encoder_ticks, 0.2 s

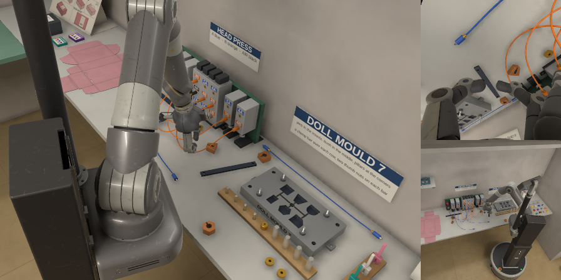R joints -64 40 -4 114 -36 25 23, 369 429 122, 26 0 -97, 49 86 14, 19, tips 0 -22 158, 30 125 157, 0 20 160, -30 125 157. Torso joints 866. Base. Camera -22 -604 1107, 30 69 -66, 94 -35 6
1317,2503,2003,3341,1640,2331,2309,19,0,-22,158,30,125,157,0,20,160,-30,125,157,866,0,0,2048

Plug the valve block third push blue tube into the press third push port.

1286,2511,1994,3338,1662,2368,2398,19,0,-22,158,30,125,157,0,21,160,-30,125,157,867,0,0,2048
